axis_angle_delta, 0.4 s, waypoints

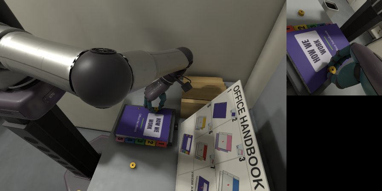R 429 131 62, 0 0 -100, -87 -48 0, 11, tips 15 33 124, 24 59 125, 6 60 125, -10 43 55, -22 42 51. Base. Camera 535 -267 586, -25 64 -72, 97 22 -13

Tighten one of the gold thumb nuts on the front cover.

position: -0.1 0.0 0.1; rotation: 0.00 0.00 -1.00 61.1; gripper: 0.0; thumb: 0.3 1.3 -0.4; index: -0.2 -0.7 -0.2; middle: 0.0 -0.4 -0.2; ring: 0.0 0.0 0.0; little: 0.0 0.0 0.0
base: 0.0 0.0 0.0
